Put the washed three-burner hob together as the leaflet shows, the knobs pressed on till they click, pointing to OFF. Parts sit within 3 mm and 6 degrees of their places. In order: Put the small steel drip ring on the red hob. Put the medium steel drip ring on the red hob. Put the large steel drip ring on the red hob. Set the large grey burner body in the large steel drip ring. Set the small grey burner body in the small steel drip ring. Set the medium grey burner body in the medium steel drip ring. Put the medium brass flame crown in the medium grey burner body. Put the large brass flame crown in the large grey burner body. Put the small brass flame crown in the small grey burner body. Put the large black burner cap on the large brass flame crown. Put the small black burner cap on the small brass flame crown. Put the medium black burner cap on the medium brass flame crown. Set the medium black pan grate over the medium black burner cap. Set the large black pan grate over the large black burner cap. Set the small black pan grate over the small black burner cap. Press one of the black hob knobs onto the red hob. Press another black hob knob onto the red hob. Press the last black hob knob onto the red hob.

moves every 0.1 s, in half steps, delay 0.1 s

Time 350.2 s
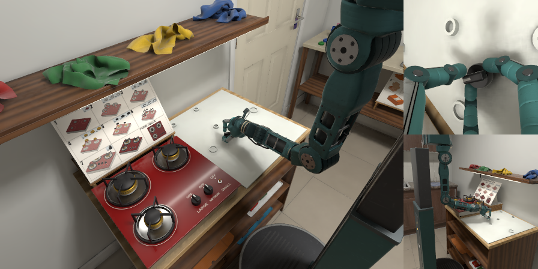C542 R519697468458575552547566441028t500485648i524514652m479512652e580640375

R500512500
R498510501
R500510500
hold
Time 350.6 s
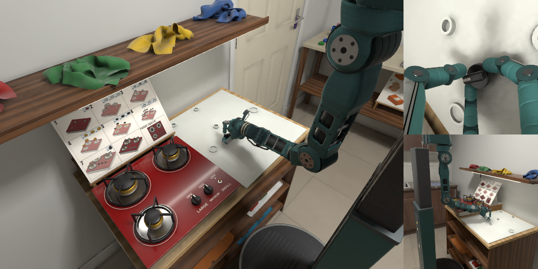C542 R519700468458575552547566442028t500485648i524514652m479512652e580640376

hold
hold
Rt500498500i487492494m512493494
Rt500491502i494497497m504497497
Rt500485504i502501500m496502500
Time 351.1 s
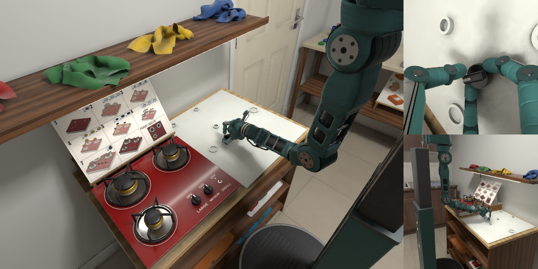C542 R519700468458575552547566442030t500482649i524514652m478513652e580640376

Rt500485504i504503501m494503501
Ri505503501m494503501
Rt500496501
Ri501501500m498501500
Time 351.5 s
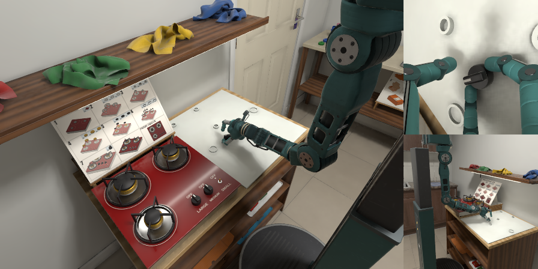C542 R519700468458575552547566442048t500468652i528516653m472516652e580640376

hold
hold
R500492500
R501484502
R500478500
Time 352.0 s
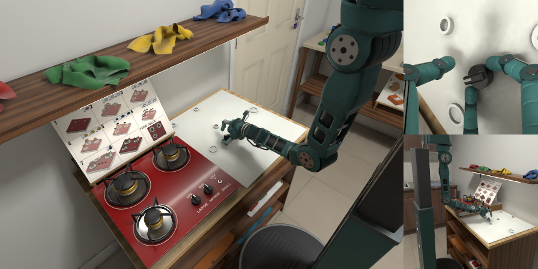C542 R519699468458575552547566442048t500468653i528516652m472516652e580640375

R498474501502500499500
R491464502506494501500
R484458503510486500500
R476458499514478498500
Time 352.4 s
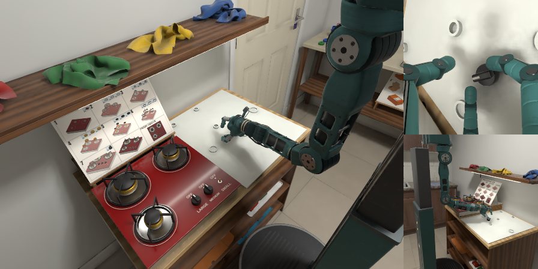C542 R517692468456573552549568446048t500468653i528516652m472516652e581640374

R469460494516472497500
R467464491517470496500
R468468490518468493500
R473472486516468492500
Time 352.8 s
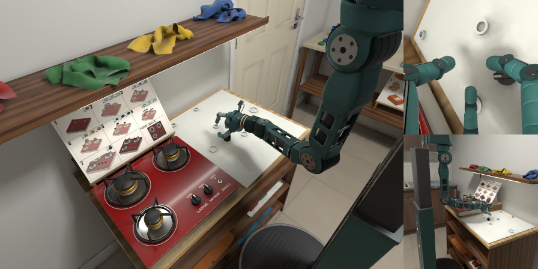C542 R510684466448569551561572466048t500468653i528516652m472516652e581640374

R476474484516468492500
R478480479515466490500
R482484478514466489500
R485490479513468487500
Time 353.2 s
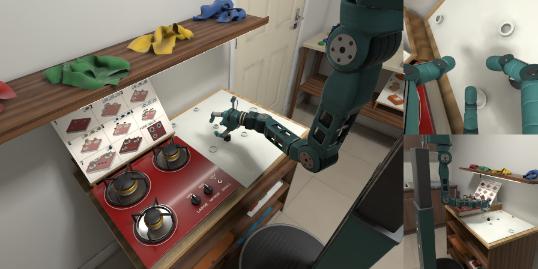C542 R506680463442567546571570487048t500468653i528516652m472516652e580640376

R488494479511468485500
R489498481510468484500
R492502484509468482500
R494506487507470481500
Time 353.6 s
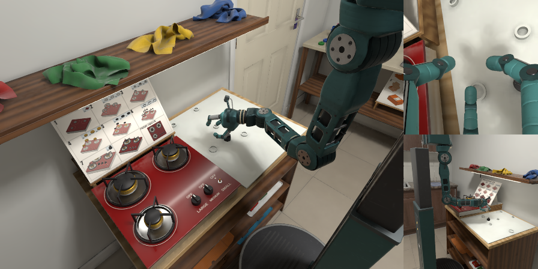C542 R503679458440571537579560512048t500468653i528516652m472516652e579640379

R497510490507470481500
R499510493505470481500
R502512496503470479500
R503512500504472476500
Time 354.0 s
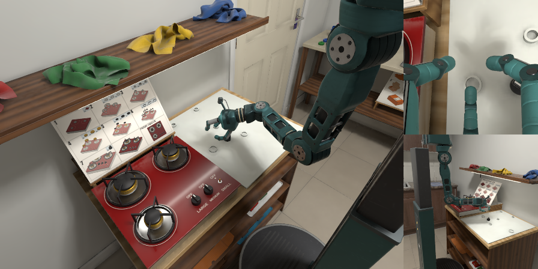C542 R503682456444578528582548532048t500468653i528516652m472516652e576639385

R505514503504472476500
R508512506502472475500
R510510512501472473500
R511506517501474473500
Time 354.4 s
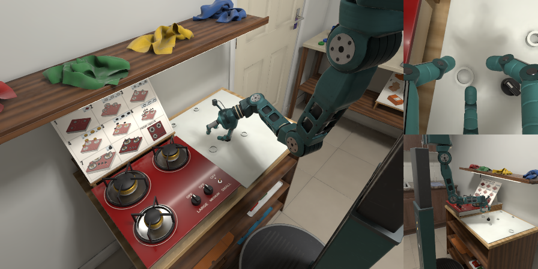C542 R505684457454586520581532549048t500468653i528516652m472516652e572637394

R513504518500474474500
R515502521498476473500
R515498524497476471500
R519496526499476470500
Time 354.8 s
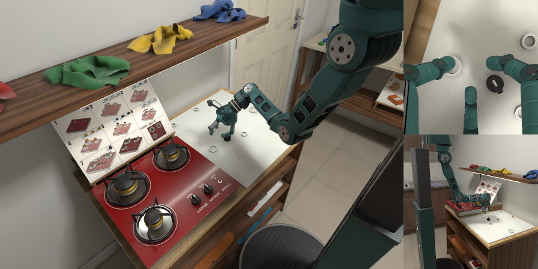C542 R508685461466593513577519561048t500468653i528516652m472516652e567633405

R522494526499478470500
R526496525496480470500
R529500523493480470500
R530508517493480472500
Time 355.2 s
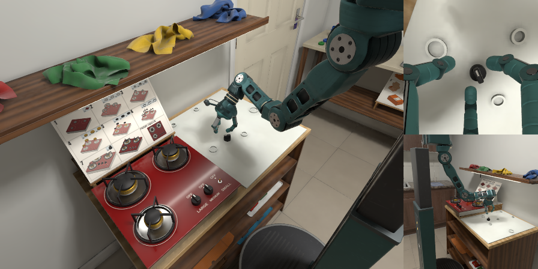C542 R514685466485599507569505573048t500468653i528516652m472516652e561627416

R525518511492484478500
R520530502494488484500
R515534496495492491500
R508524494
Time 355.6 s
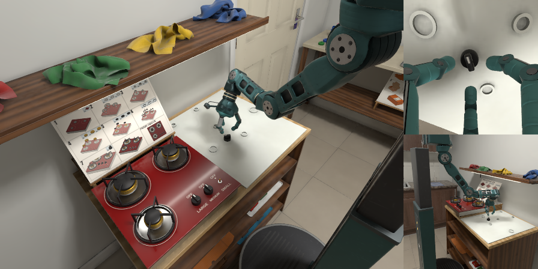C542 R519689467499600501560499580048t500468653i528516652m472516652e558623421

hold
R500500500
hold
R500502500t500501500
R501520502500502500500m501499500
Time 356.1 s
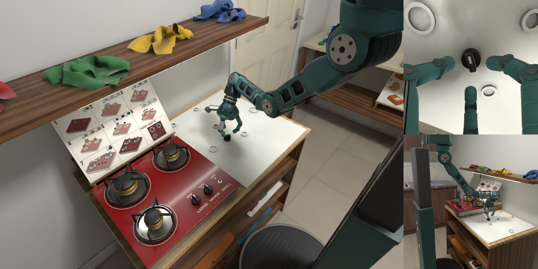C542 R520691467499600501560500580048t500468653i528516652m472516652e558623422

R501538502499504498500
R500544503
R498538501
R500528500
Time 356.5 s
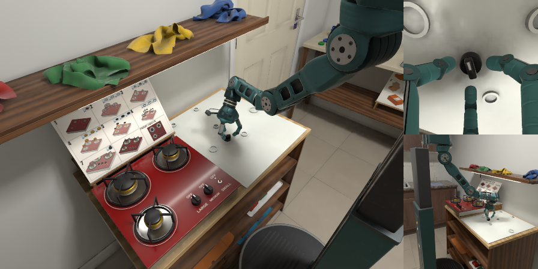C542 R520699467500600500561500579047t500469653i528516652m473516652e557620424

R500520500
R500512500
hold
hold
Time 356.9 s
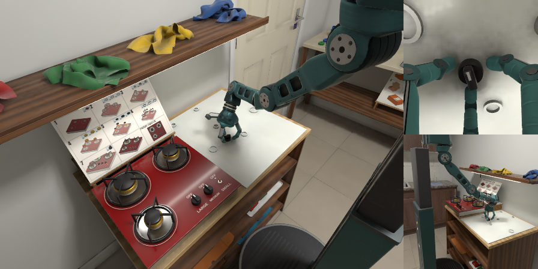C542 R520702467500600500561500579047t500469653i528516652m473516652e556619426

R500500500
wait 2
Rt500505500i496497500m504498500
hold
Rt500505500m504498500
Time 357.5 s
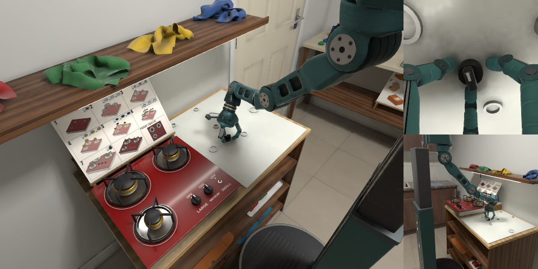C542 R520702467500600500561500579039t500473653i525514652m476514652e556619426

Rt500505500i496497500m504498500
Rt500505500i496497500m504498500
Rt500505500i496497500m504498500
Rt500503500i495497500m504498500
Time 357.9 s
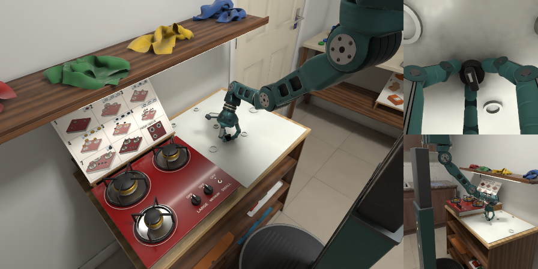C542 R520702467500600500561500579032t500477653i521512653m478512653e556619426

Rt500503498i496498498m504498498
Rt500507497i491495496m509495496
Rt500511495i486492493m514492493
R500494500
R500480500
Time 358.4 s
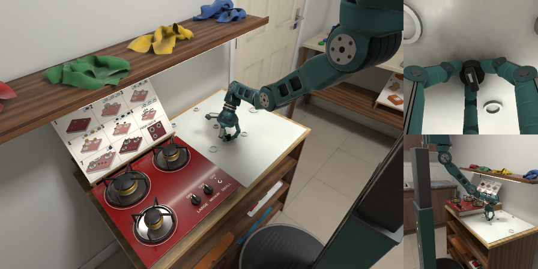C542 R520702467500600500561500579029t500478652i520512652m480512652e556619426

R495468494502502496500
R489458483505506491500
R479456465507512484500
R472456448512520480500
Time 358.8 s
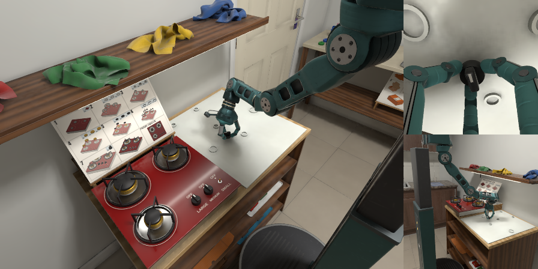C542 R518694464506600503564494576029t500479652i520512652m480512652e557624418

R468460433513526479500
R467462423514530483500
R469464416513532487500
R476468411514534491500
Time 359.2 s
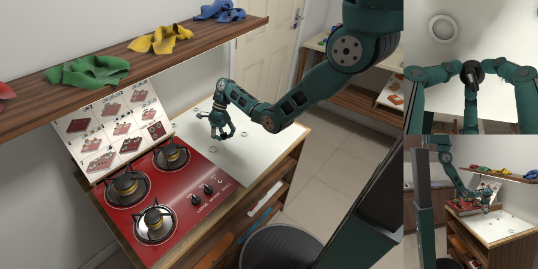C542 R512687451519598510575479563029t500479652i520512652m480512652e556631403

R479470406512536495500
R482474400510536502500
R485476398508536506500
R491478398505536509500
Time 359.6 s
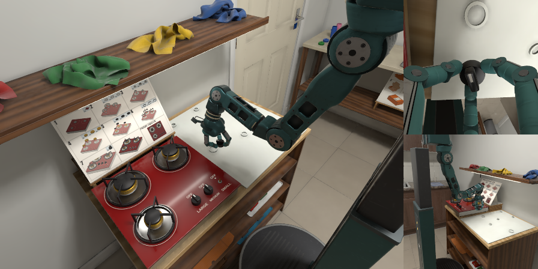C542 R508681431523596512587474541029t500479652i520512652m480512652e561636389

R494480399503536513500
R497482399498534517500
R498484400495532519500
R500486403494530521500
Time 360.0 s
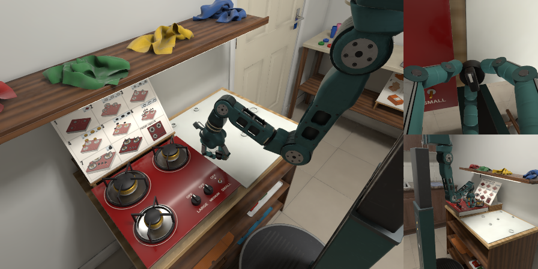C542 R507676408515599508598484515029t500479652i520512652m480512652e571639379

R502492412492526522500
R506502425491522520500
R505516446492516515500
R503530472494508508500
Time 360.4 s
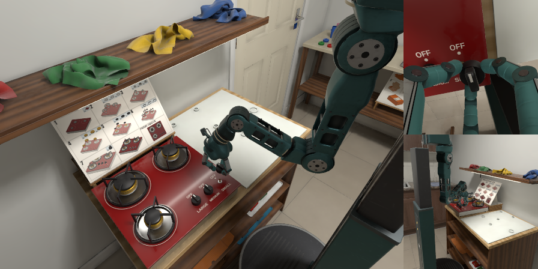C542 R507676393503600502600497500029t500479652i520512652m480512652e584640374

R500530490
R499518498498502501500
hold
hold
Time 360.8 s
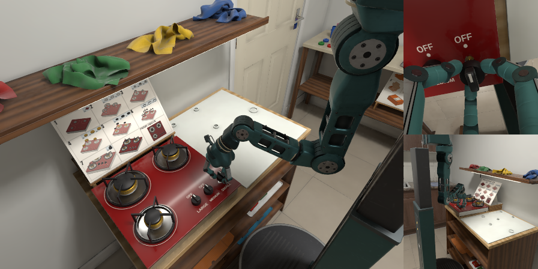C542 R507681391500600500600500497029t500479652i520512652m480512652e586640373

hold
R500502500500498500500
R494504502
R493506504500498500500
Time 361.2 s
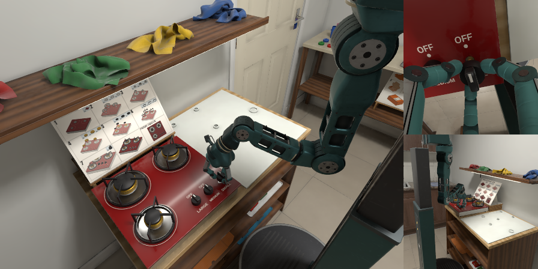C542 R507681391500600500600500498029t500479652i520512652m480512652e586640373

R494506502
R500506500
R502508499
R502510499
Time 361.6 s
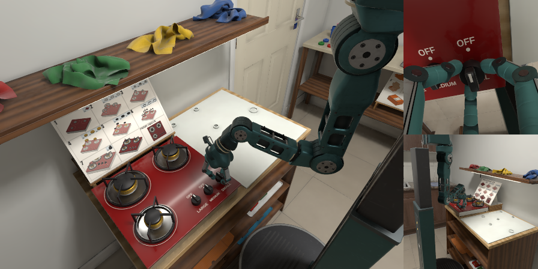C542 R506682391500600500600500499029t500479652i520512652m480512652e586640373

R500512500
R500512500
R500514500
R500514500
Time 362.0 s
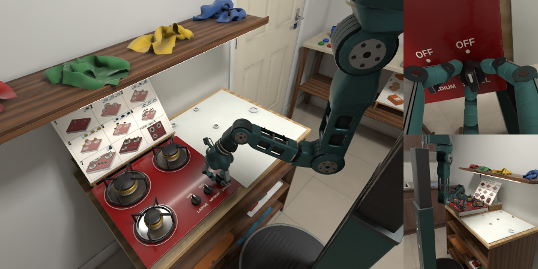C542 R506684391500600500600500499029t500478652i520512652m480512652e586640373

R502510499
hold
hold
hold
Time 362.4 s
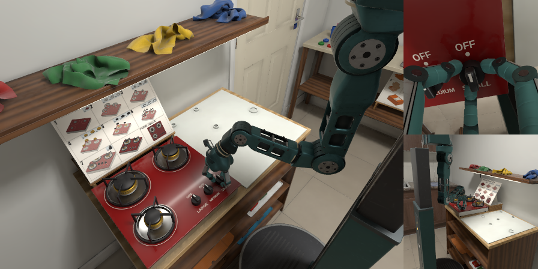C542 R506686391500600500600500499029t500478652i520512652m480512652e586640373

Rt500517491i477487486m522487487
R500506500t500527485i466481475m533481477
R500512500t500529483i464479472m535480474
R502518499m535480474
R502522499
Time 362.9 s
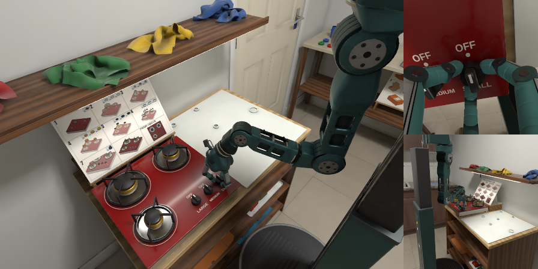C542 R506687391499600501600501499027t500480651i520511651m480511651e586639373

R502528499
R502532499t500528483i465480474
R503534500
R502534499
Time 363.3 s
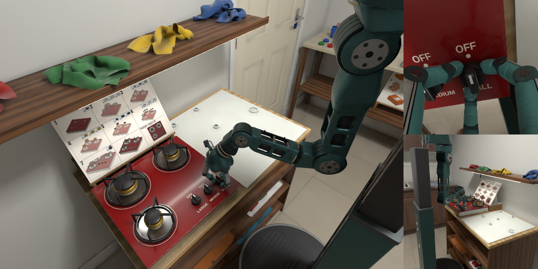C542 R506687391498600501600502499027t500480651i520511650m481511650e586639373

hold
hold
R503522500
R503512500
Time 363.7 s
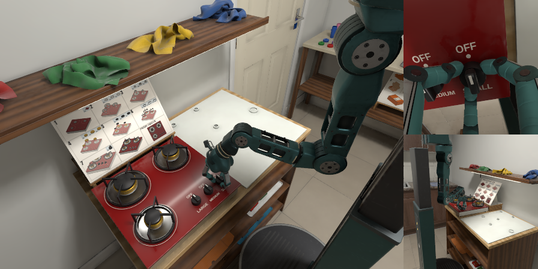C542 R506687391498600501600502499027t500480650i520511650m481511650e586640373

R502502499
R502492499
R503492500
R503492500
